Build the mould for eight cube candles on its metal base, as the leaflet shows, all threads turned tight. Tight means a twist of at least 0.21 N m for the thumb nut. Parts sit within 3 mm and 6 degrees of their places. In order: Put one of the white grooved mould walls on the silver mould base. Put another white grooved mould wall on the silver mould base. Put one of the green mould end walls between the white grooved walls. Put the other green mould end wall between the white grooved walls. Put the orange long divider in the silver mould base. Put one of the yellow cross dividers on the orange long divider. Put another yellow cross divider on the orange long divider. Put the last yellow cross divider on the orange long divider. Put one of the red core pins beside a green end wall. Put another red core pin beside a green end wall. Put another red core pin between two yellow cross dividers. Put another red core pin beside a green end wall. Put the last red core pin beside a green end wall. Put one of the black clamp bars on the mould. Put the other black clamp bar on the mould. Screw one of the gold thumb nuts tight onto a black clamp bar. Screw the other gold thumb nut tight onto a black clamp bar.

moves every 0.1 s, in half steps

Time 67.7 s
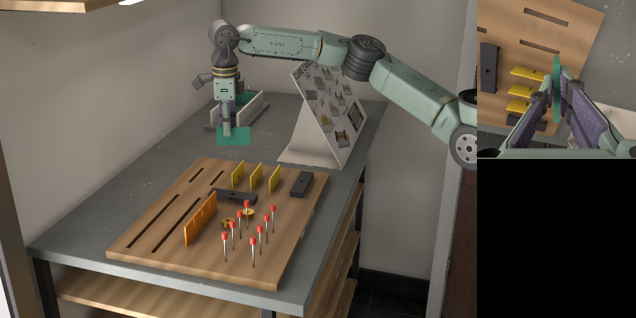C524 R484631599500600502507498600007e572589608

B525487475
B537480463
B546475454
B550472450
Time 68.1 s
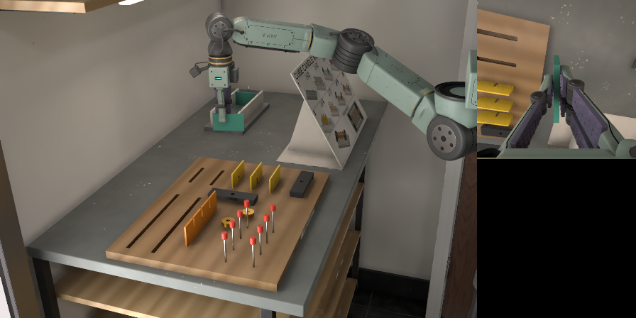C524 R480632631500600501518499598007e568589630

B552471448
B549473451
B544476456
B536481464
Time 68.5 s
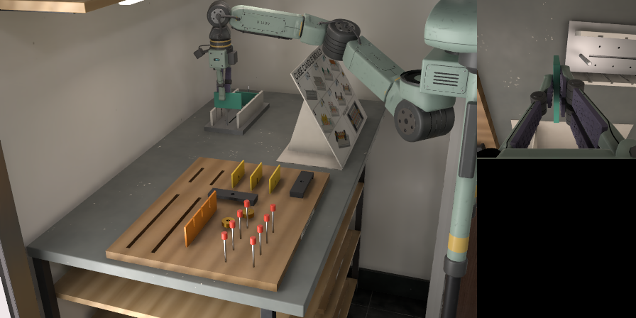C524 R480632678500600501532499595007e567590664

B524487476
B510494489
hold
hold
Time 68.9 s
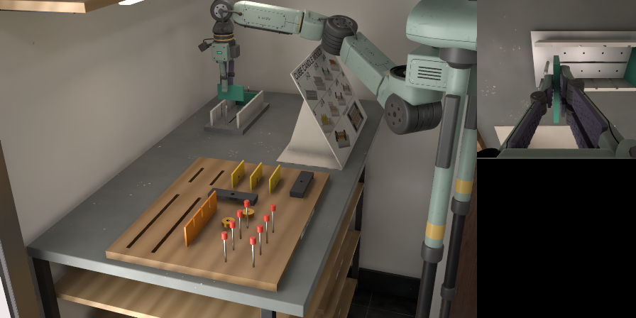C524 R482632692500600501536499593007e568589674

hold
hold
hold
hold
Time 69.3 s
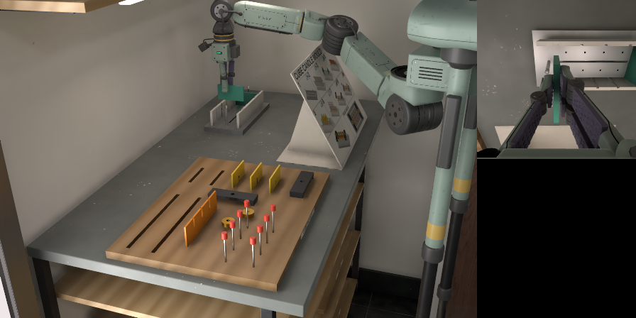C524 R482632691500600501536499593007e568589674

hold
hold
Re502486495
Re504466485
Re504458480
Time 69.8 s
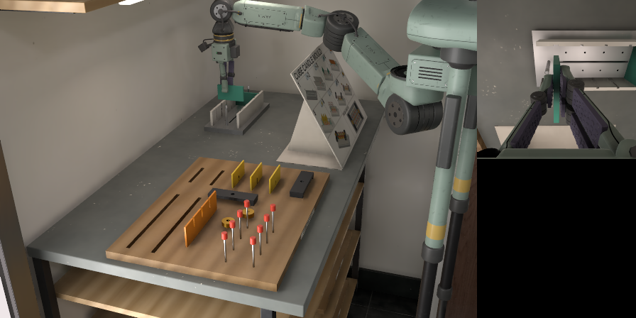C524 R482632692501600501536498593007e568586672

Re501460479
Re499460476
Re499464476
hold
